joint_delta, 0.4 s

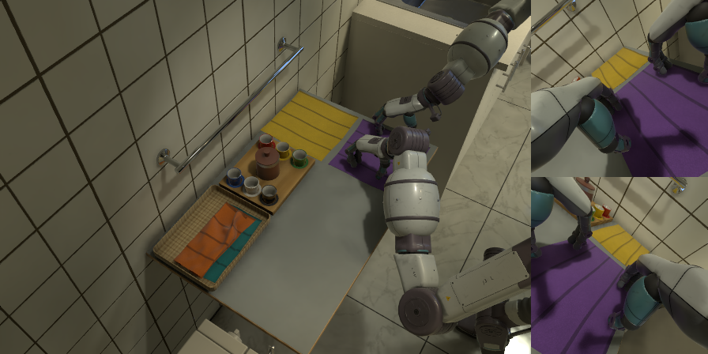R joints 102 72 -105 135 -153 66 -96, 553 -265 32, 0 0 -100, 100 -5 0, 64, tips 21 16 153, 30 100 155, 6 100 154. L joints 61 21 -55 120 19 -89 40, 597 -87 35, 1 0 -100, -91 41 -1, 64, tips 21 -16 153, 30 -100 155, 6 -100 155. Torso joints 443. Base. Camera 507 987 1278, 24 -58 -78, -94 -35 -2

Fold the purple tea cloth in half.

R509495476495487492513501t500500500i500499500m500500500 L494502497495494511499501t500500500i500500500m500500500 B500500500
